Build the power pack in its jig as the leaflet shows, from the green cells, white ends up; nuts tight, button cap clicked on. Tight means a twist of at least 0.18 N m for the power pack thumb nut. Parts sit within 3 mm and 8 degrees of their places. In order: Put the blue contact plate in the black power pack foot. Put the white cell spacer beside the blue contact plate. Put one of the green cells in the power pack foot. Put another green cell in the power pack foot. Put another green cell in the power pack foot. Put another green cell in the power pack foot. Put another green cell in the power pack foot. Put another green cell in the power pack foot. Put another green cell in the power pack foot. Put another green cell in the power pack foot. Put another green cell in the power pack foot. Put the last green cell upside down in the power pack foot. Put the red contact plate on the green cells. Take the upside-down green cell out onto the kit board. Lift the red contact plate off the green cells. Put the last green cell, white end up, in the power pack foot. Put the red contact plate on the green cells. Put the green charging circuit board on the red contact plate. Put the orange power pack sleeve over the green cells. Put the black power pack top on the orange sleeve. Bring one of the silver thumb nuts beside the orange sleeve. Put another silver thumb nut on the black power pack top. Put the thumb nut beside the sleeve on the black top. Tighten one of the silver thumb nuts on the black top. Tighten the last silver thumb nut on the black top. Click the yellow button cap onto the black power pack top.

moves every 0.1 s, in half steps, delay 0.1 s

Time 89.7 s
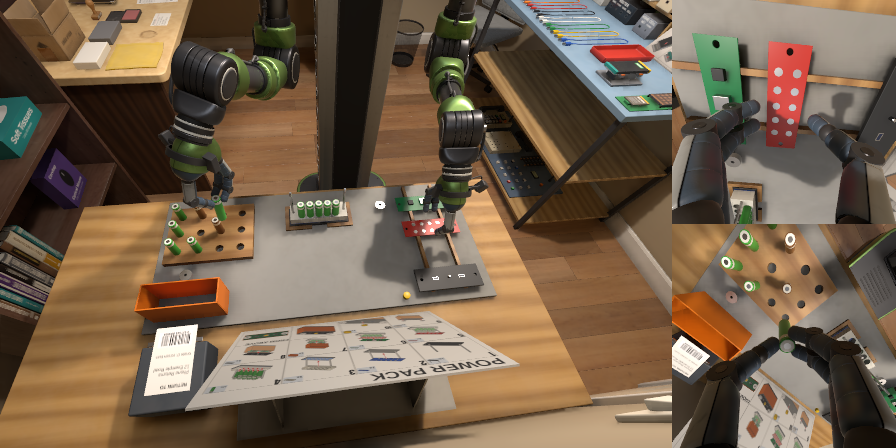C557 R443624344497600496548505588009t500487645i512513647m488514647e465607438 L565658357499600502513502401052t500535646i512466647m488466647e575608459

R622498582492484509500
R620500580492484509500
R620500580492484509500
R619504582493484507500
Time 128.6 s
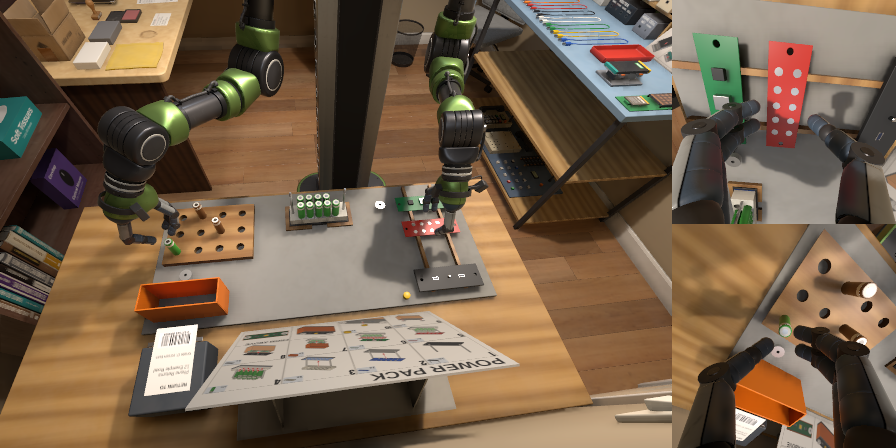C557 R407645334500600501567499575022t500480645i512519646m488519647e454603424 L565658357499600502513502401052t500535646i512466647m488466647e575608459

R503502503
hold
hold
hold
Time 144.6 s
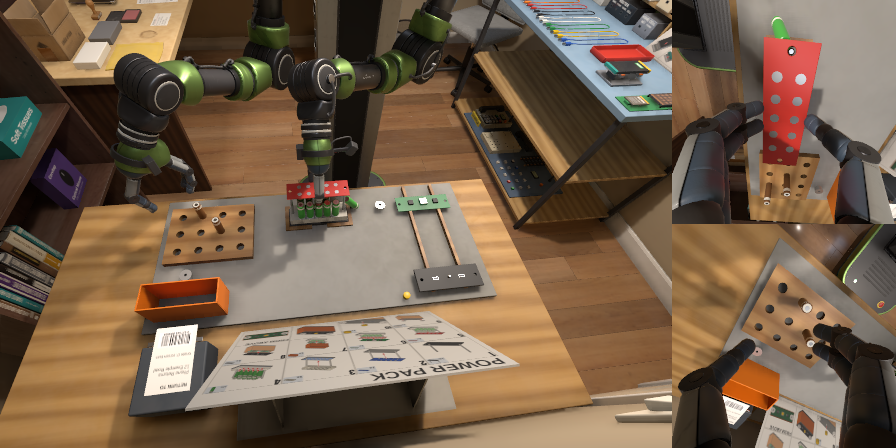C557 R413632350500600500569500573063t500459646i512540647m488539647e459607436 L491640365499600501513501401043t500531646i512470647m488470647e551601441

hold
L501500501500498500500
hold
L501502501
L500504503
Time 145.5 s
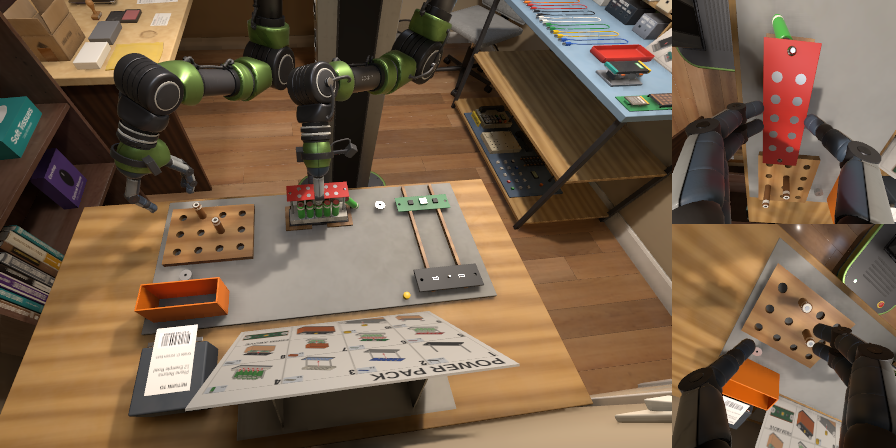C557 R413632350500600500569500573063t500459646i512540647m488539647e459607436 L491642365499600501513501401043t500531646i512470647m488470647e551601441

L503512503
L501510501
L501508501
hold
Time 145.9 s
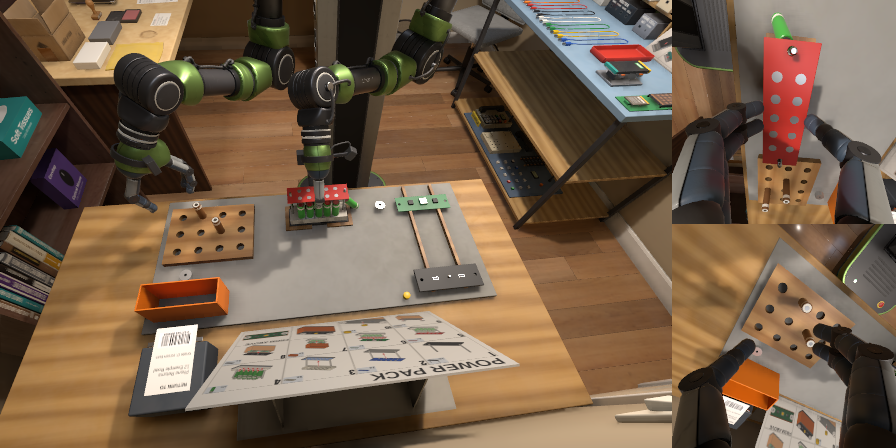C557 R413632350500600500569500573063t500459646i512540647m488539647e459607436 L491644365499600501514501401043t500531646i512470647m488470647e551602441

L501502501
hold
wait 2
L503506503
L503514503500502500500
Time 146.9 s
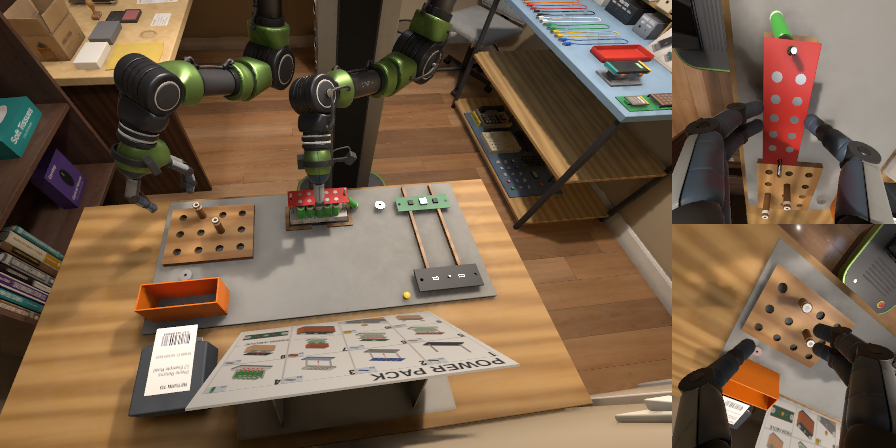C557 R413632350500600500569500573063t500459646i512540647m488539647e459607436 L491648365499600501513502401043t500531646i512470647m488470647e551602442

L503502503500500500500
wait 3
Lt500497500i500502500m500502500
Lt500499500i500501500m500501500
Lt500502500i500498500m500498500
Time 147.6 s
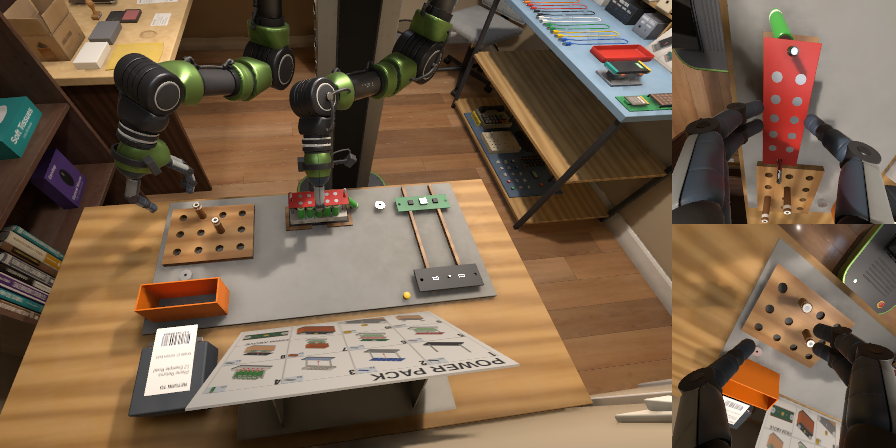C557 R413632350500600500569500573063t500459646i512540647m488539647e459607436 L491649365499600502513502401044t500531646i512470647m488470647e552602442

Lt500503500i500497500m500497500
Lt500504500i500496500m500496500
Li500496500m500496500
hold
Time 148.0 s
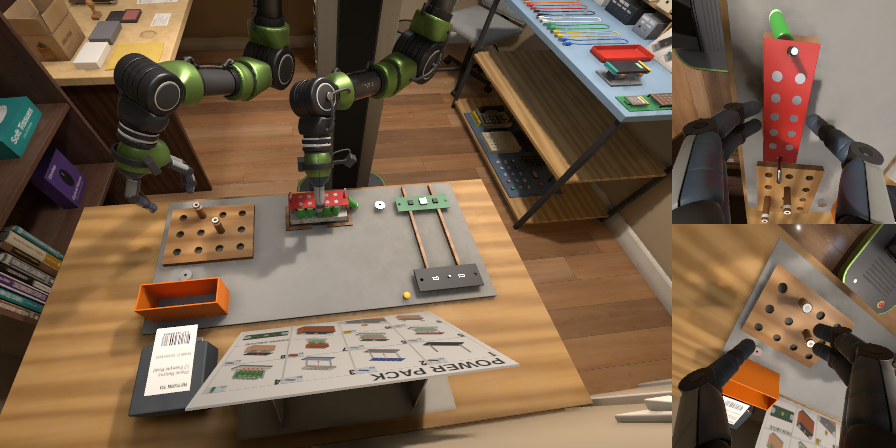C557 R413632350500600500569500573063t500459646i512540647m488539647e459607436 L491649365499600502513502401051t500535646i512467647m488467647e552602442

hold
L501486501
L501464501
L516442504
L540428508
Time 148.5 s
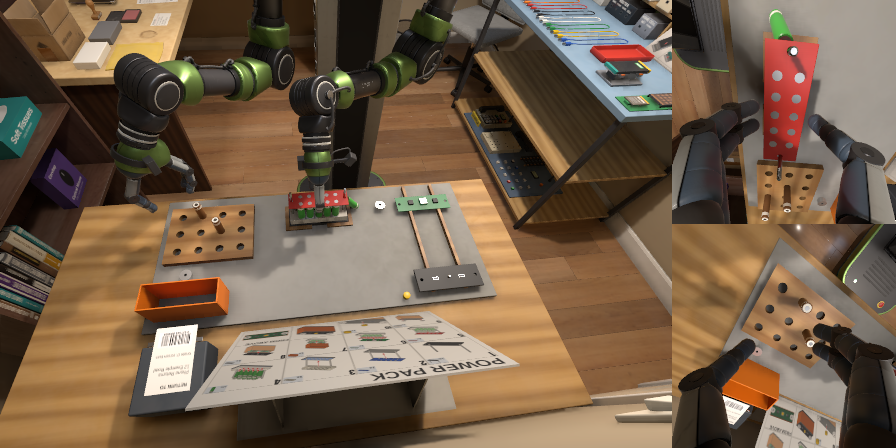C557 R413632350500600500569500573063t500459646i512540647m488539647e459607436 L491648365499600502513502401054t500536646i512465647m488465647e551602442

L576436514
L610458519
L636482522
L646494524
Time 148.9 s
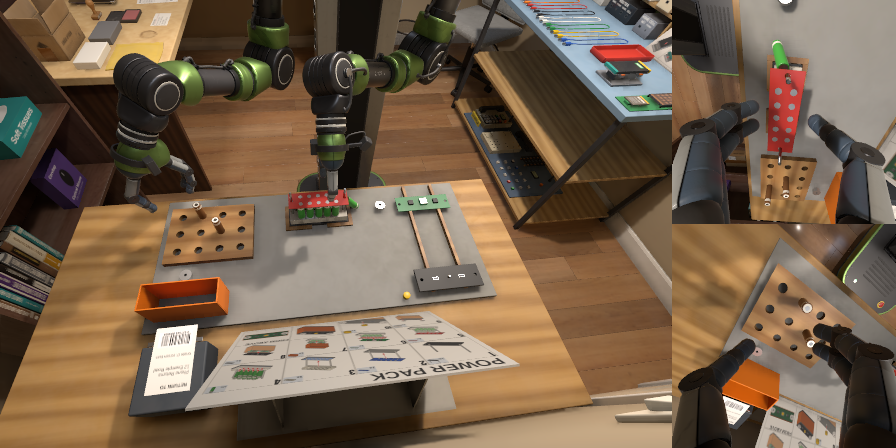C557 R412632350500600500569500573063t500459646i512540647m488539647e459607436 L501637366499600501513501401054t500536646i512465647m488465647e556604444

L649498524t500499500i500501500m500501500
L649500526
L650502525
L650502525
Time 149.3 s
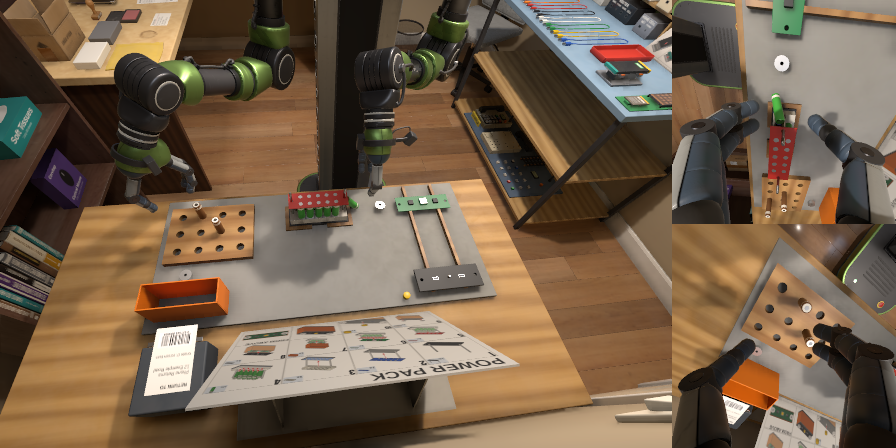C557 R413632350500600500569500573063t500459646i512540647m488539647e459607436 L525636370498600501512502401053t500535646i512465647m488465647e569608455

L647508525
L644520525
L627548522
L603582518
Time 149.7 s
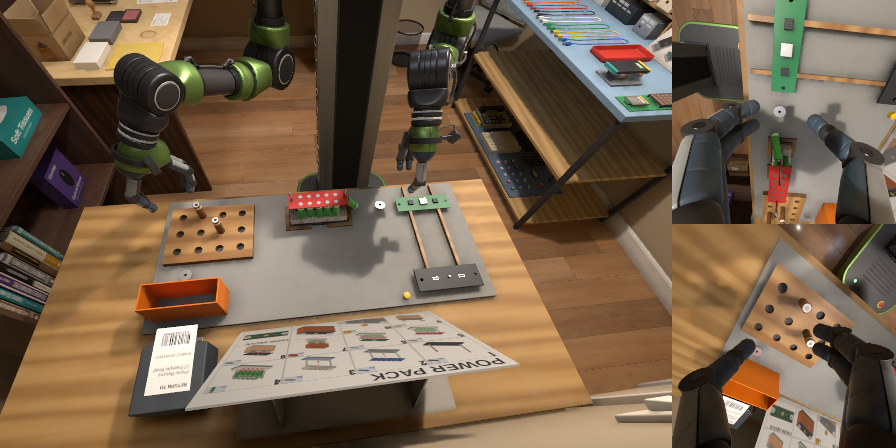C557 R413632350500600500569500573063t500459646i512540647m488539647e459607436 L549638374498600502512502401052t500535646i512466647m488466647e577608467

L569600512
L540596508
L516570504
L504542504
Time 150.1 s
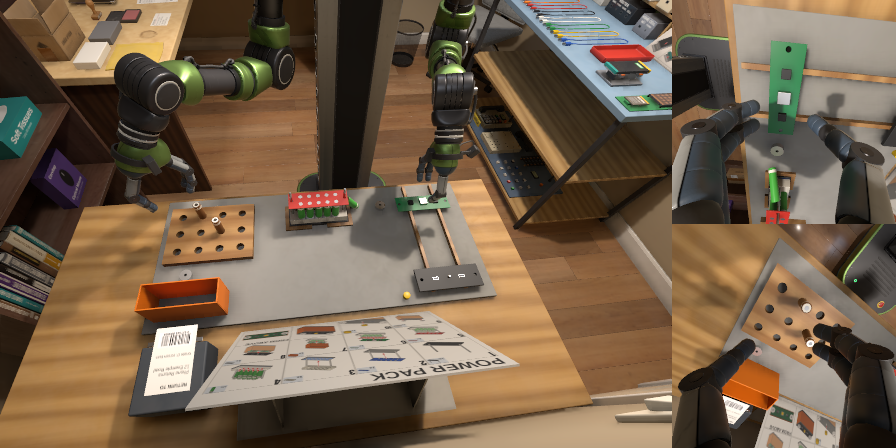C557 R413632350500600500569500573063t500459646i512540647m488539647e459607436 L563652376499600502513502401052t500535646i512466647m488466647e579608476

hold
L500506503
hold
L501500501
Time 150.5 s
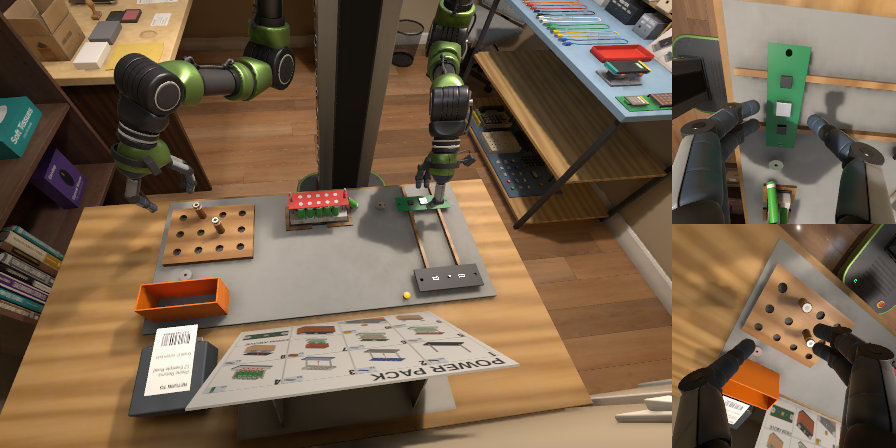C557 R413632350500600500569500573063t500459646i512540647m488539647e459607436 L563657376499600502513502401052t500535646i512466647m488466647e579608478

hold
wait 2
L500512503500502500500
L500526503
L500536503
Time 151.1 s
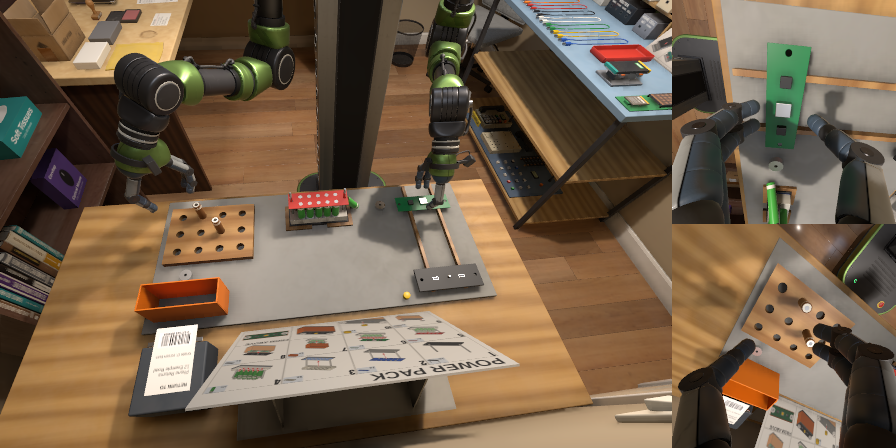C557 R413632350500600500569500573063t500459646i512540647m488539647e459607436 L563658376499600502512502401052t500535646i512466647m488466647e579608478

L500536503
L500530503
L500522503
L501512501
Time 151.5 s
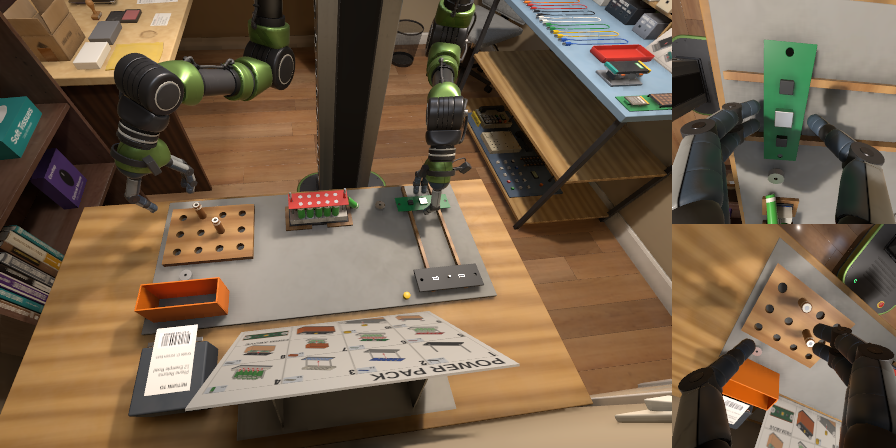C557 R413632350500600500569500573063t500459646i512540647m488539647e459607436 L563664377499600502512502401052t500535646i512466647m488466647e579608478

L501508501
hold
hold
hold
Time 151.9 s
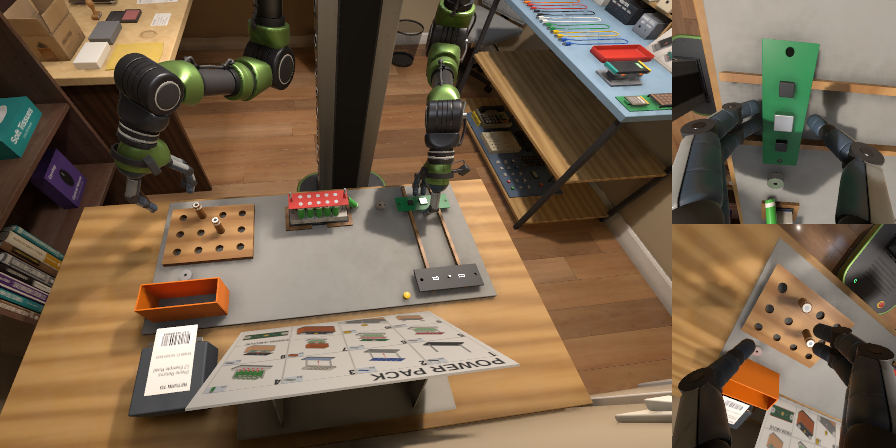C557 R413632350500600500569500573063t500459646i512540647m488539647e459607436 L563666377499600502512502401052t500535646i512466647m488466647e579608478

Lt500495500i500505500m500505500
hold
Lt500495500i500506500m500506500
Lt500497499i500502499m500502499
Lt500494498i500504499m500504499
hold
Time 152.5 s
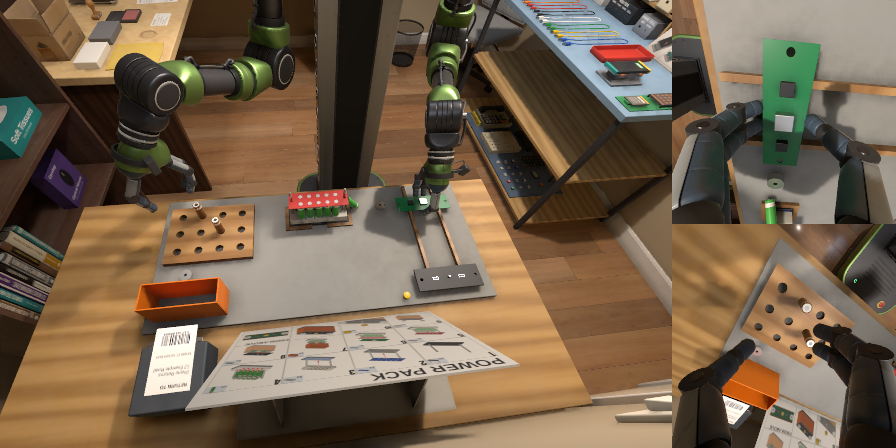C557 R413632350500600500569500573063t500459646i512540647m488539647e459607436 L563666377499600502512502401045t500532646i512470647m488470647e579608478

Lt500494499i500505499m500505499
hold
hold
L500476503
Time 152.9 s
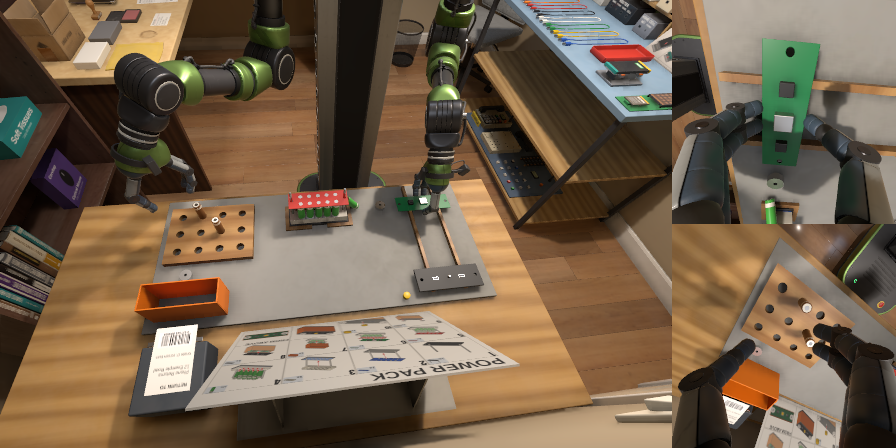C557 R413632350500600500569500573063t500459646i512540647m488539647e459607436 L563666377499600502512502401044t500530645i512470647m488470647e579608478

L500452503
L499414501
L492386500
L467374496
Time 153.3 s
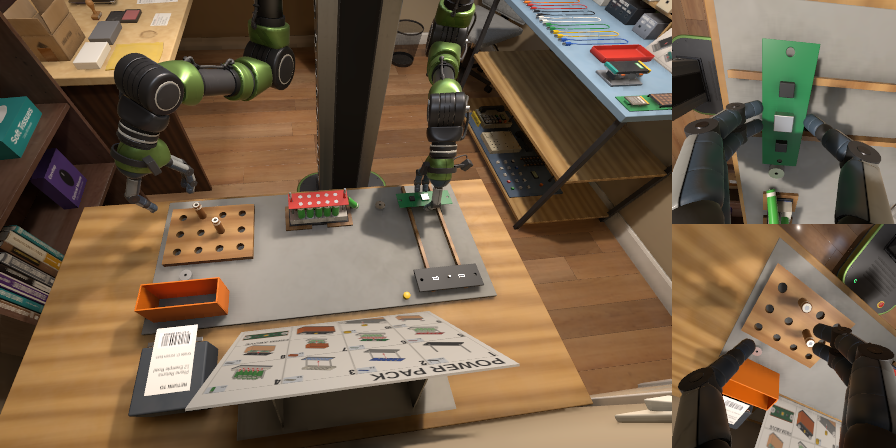C557 R413632350500600500569500573063t500459646i512540647m488539647e459607436 L563661377499600502512502401044t500530645i512470647m488470647e579608478

L439382493
L405412488
L381444483
L366472479
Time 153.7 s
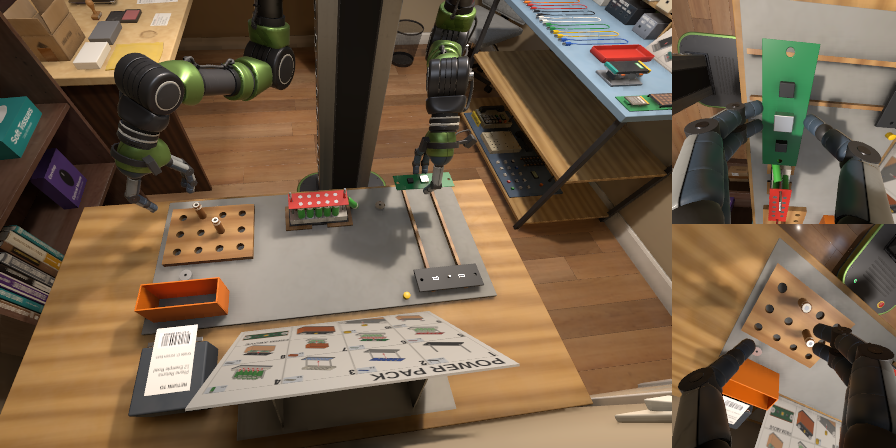C557 R413632350500600500569500573063t500459646i512540647m488539647e459607436 L555641375499600501512501401044t500530645i512470647m488470647e578608471

L357488479
L354494479500498500500
L356496481
L356496481
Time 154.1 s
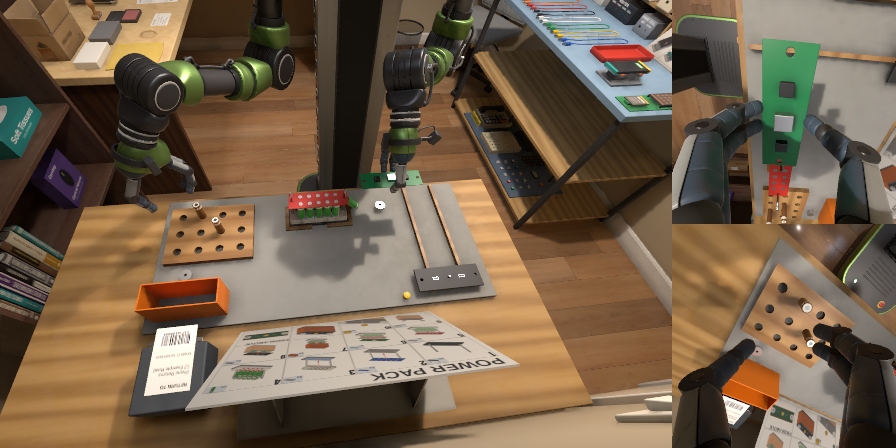C557 R413632350500600500569500573063t500459646i512540647m488539647e459607436 L532637371500600502512502401044t500530645i512470647m488470647e572608459

L357496479
L357496479
L361498481
L385502485
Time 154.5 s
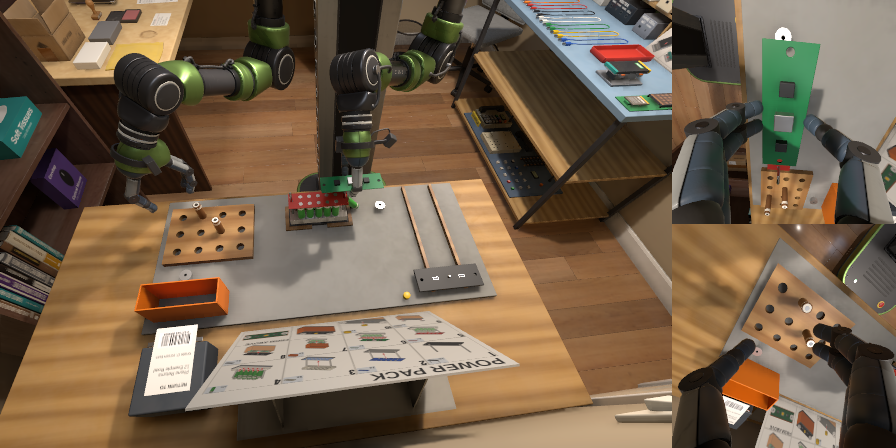C557 R413632350500600500569500573063t500459646i512540647m488539647e459607436 L512637368500600502513502401044t500530645i512470647m488470647e560605447

L415506489
L452506495
L479506499
hold
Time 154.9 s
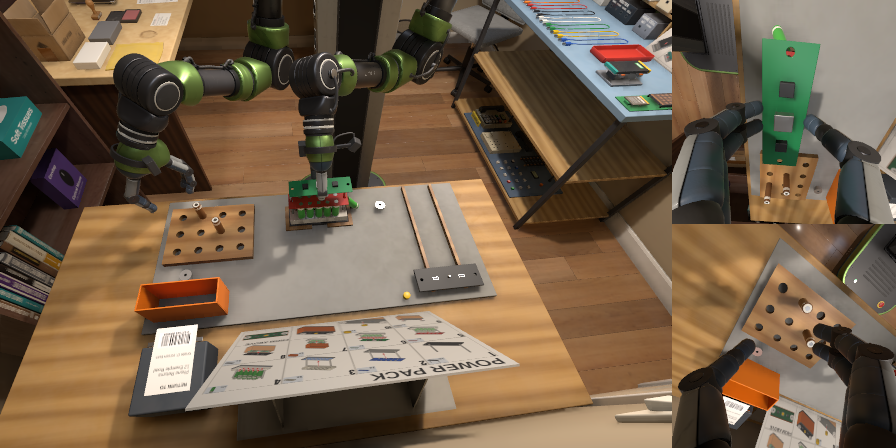C557 R412632350500600500569500573063t500459646i512540647m488539647e459607436 L492638365500600502513502401044t500530645i512470647m488470647e550601440

hold
hold
hold
L501504501
L501508501
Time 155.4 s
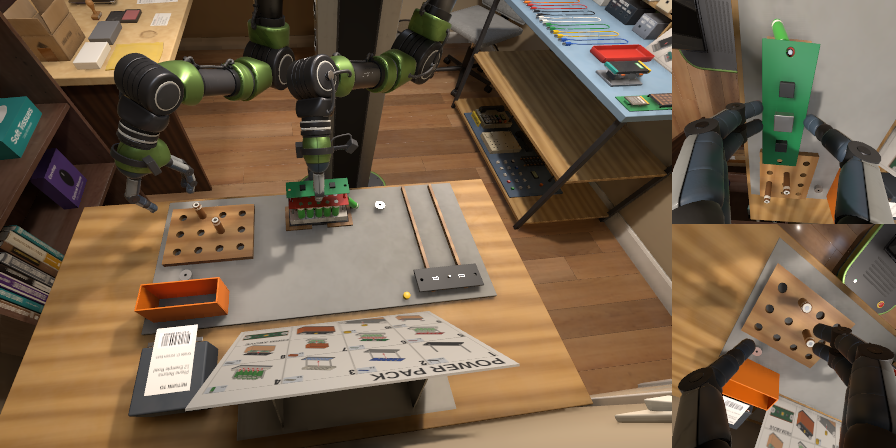C557 R413632350500600500569500573063t500459646i512540647m488539647e459607436 L491639365500600502513502401044t500530645i512470647m488470647e550601440

L503510503
L501508504
L501506504
hold
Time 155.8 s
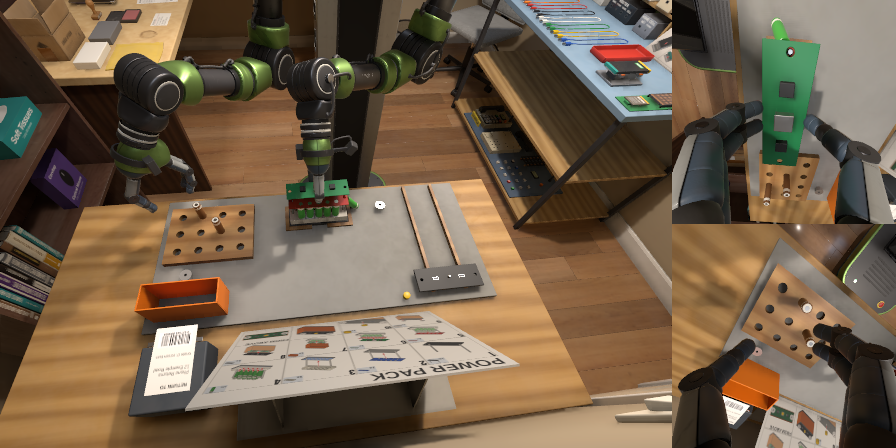C557 R413632350500600500569500573063t500459646i512540647m488539647e459607436 L491640365500600502513502401044t500530645i512470647m488470647e550601440

hold
hold
L501498501500502500500
L503500500
hold
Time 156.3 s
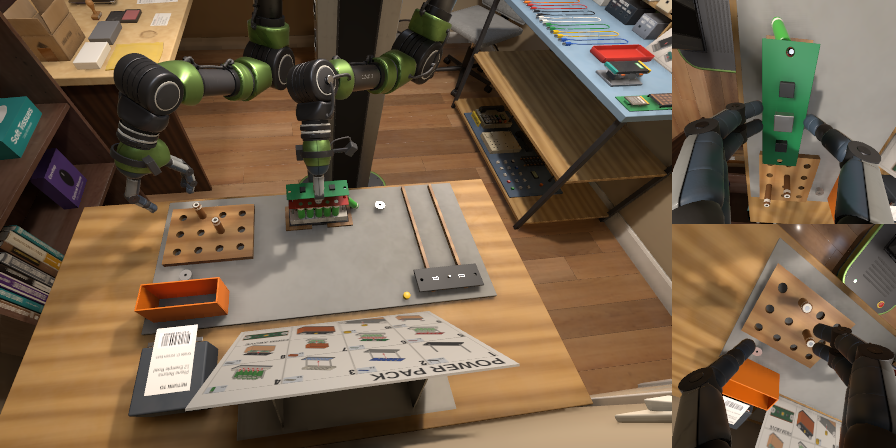C557 R413632350500600500569500573063t500459646i512540647m488539647e459607436 L491641365500600502513502401044t500530645i512470647m488470647e550601441

L501504501
L503504503
L501506504
L503510503
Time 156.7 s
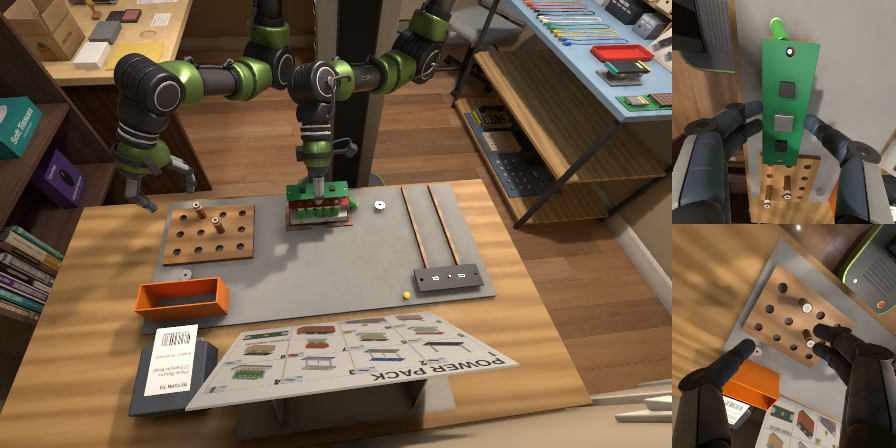C557 R413632350500600500569500573063t500459646i512540647m488539647e459607436 L491641365500600502512502401044t500530645i512470647m488470647e550601441

L501512501
L501514501
L501512501
L503510503
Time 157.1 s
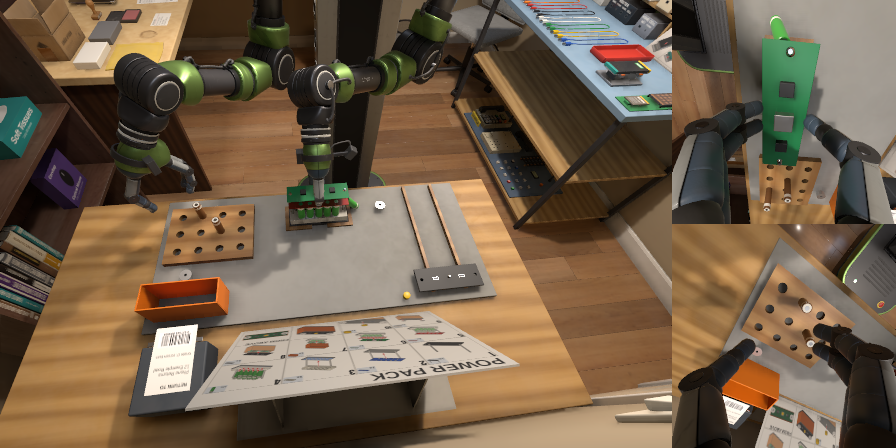C557 R413632350500600500569500573063t500459646i512540647m488539647e459607436 L491643365500600502512502401044t500530645i512470647m488470647e551601441

L503508503
hold
L500502503
hold
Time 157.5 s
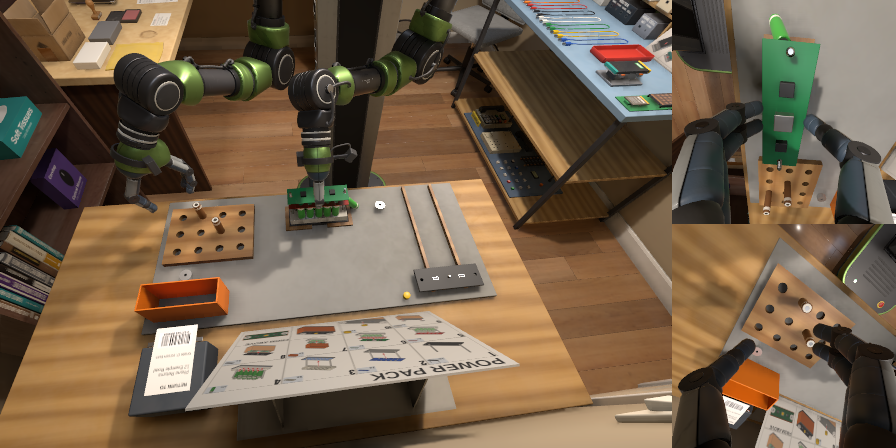C557 R413632350500600500569500573063t500459646i512540647m488539647e459607436 L491645365500600502512502401044t500530645i512470647m488470647e551602441

hold
L501498501
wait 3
L503504503
L503512503
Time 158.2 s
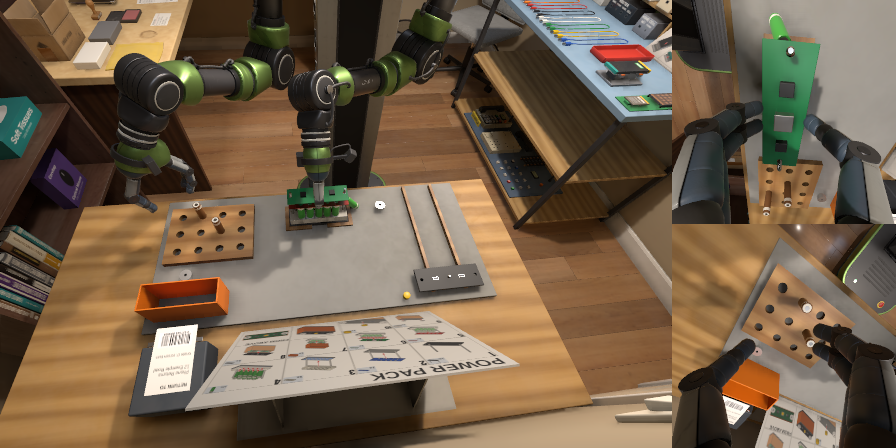C557 R413632350500600500569500573063t500459646i512540647m488539647e459607436 L491645365500600502512502401044t500530645i512470647m488470647e551602441

L503518503500500503500
L501518501
L501512501
hold
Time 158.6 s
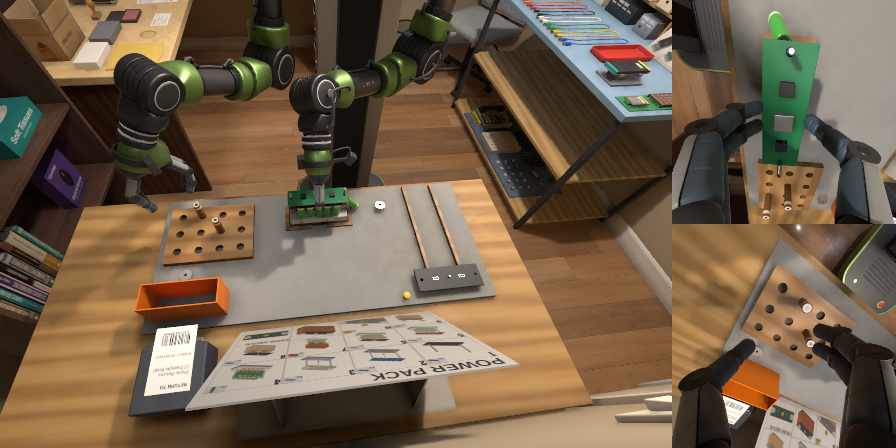C557 R413632350500600500569500573063t500459646i512540647m488539647e459607436 L491648365499600502512502401044t500530645i512470647m488470647e552602441

hold
hold
L501492501
L501484501
L501474501
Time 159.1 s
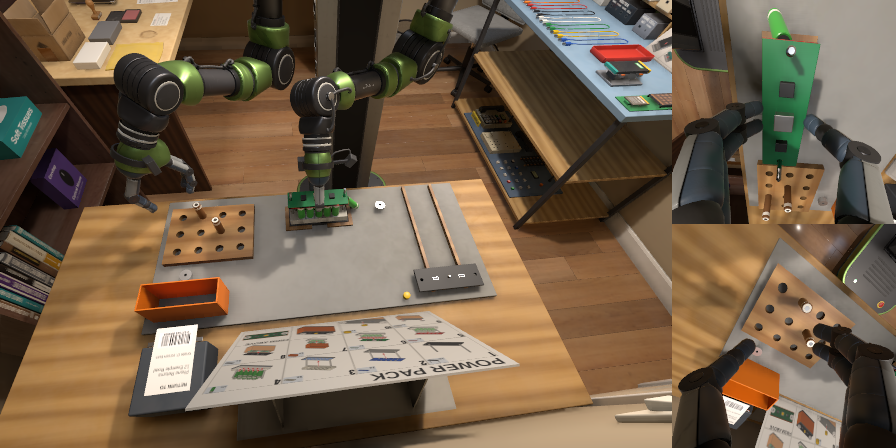C557 R413632350500600500569500573063t500459646i512540647m488539647e459607436 L491648365499600502512502401044t500530645i512470647m488470647e552602442

L503466503
L503460503
L503456503
L501460501
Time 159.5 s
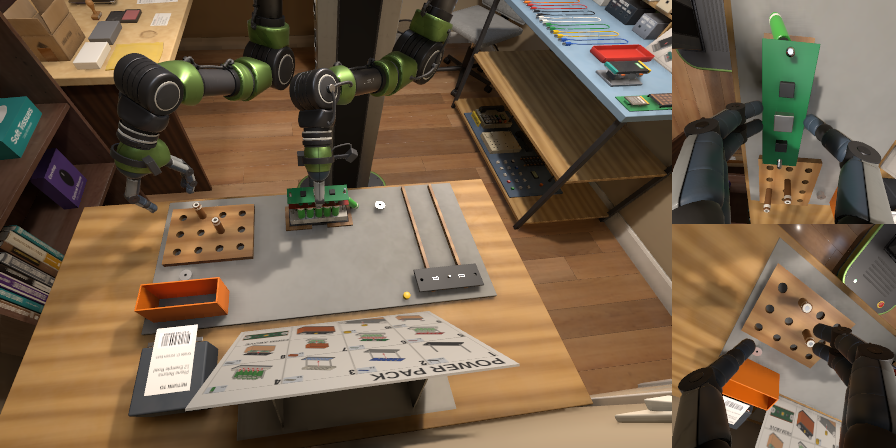C557 R413632350500600500569500573063t500459646i512540647m488539647e459607436 L491644365498600502512502401044t500530645i512470647m488470647e551602441

L504464501
L517470503
L538474504
L575484507
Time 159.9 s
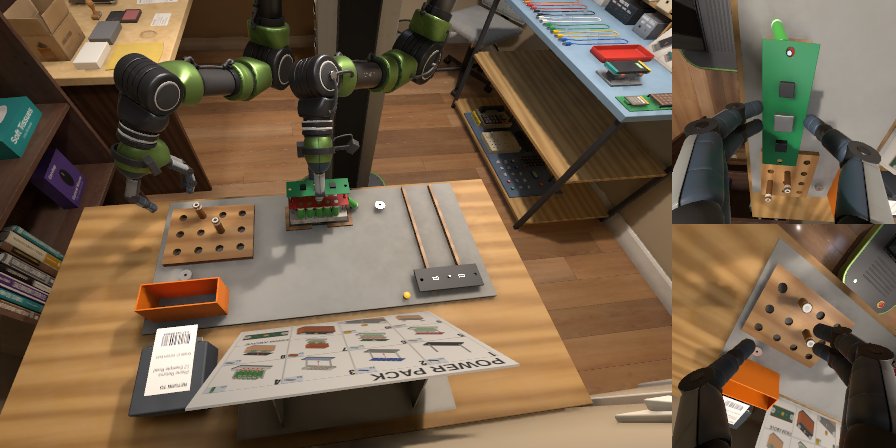C557 R413632350500600500569500573063t500459646i512540647m488539647e459607436 L492638365498600502512502401044t500530645i512470647m488470647e551601441

L609492510
L633498511
L644500511
L646502509
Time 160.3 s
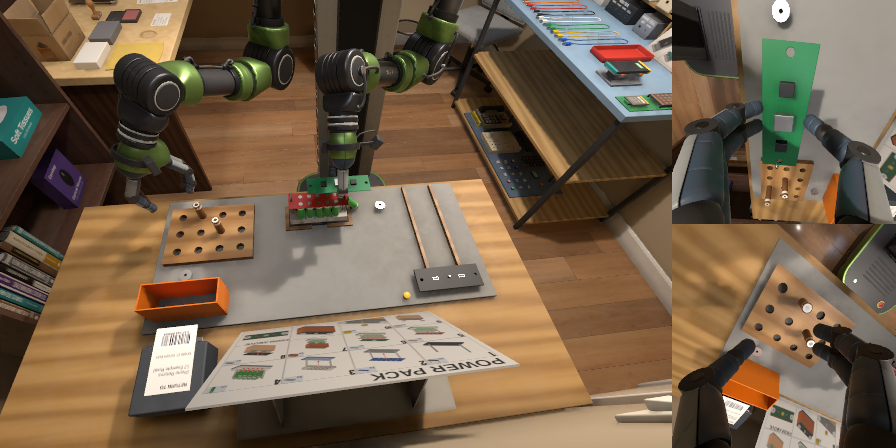C557 R413632350500600500569500573063t500459646i512540647m488539647e459607436 L507636366498600502512502401044t500530645i512470647m488470647e559605446

L646502509
L644502511
L646500512
L646502512
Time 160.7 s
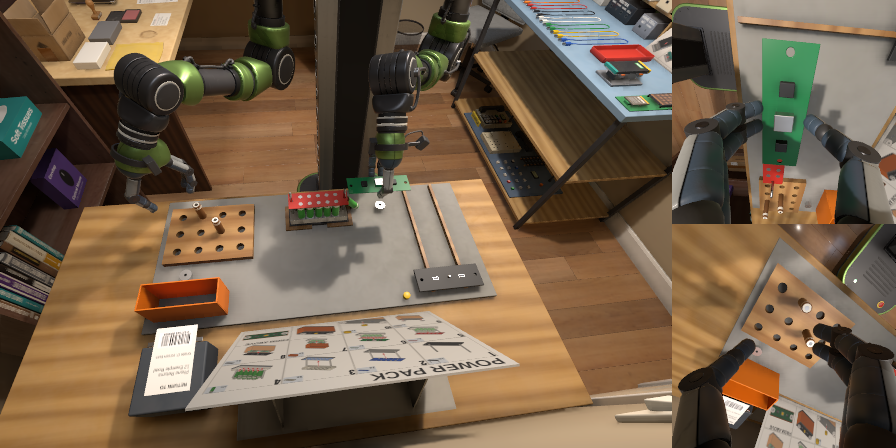C557 R413632350500600500569500573063t500459646i512540647m488539647e459607436 L527636367498600502512502401044t500530645i512470647m488470647e570608455

L644506511
L633530511
L616558508
L581592507
